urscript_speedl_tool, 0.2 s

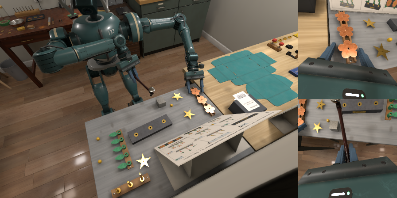R -84 549 552, 35 85 -39, -75 0 -67, 13. L 273 678 576, 9 57 -82, -100 2 -9, 70. Base. Camera 694, -2 79 61, 100 2 0

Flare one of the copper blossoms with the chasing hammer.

speedl(in_tool([0.000, 0.000, 0.000, 0.00, 0.00, 0.00]), a=5) # right
rq_move(255) # right
speedl(in_tool([0.011, -0.004, -0.062, 0.00, 0.00, 0.00]), a=5) # left
rq_move(92) # left
set_base([0.000, 0.000, 0.00])
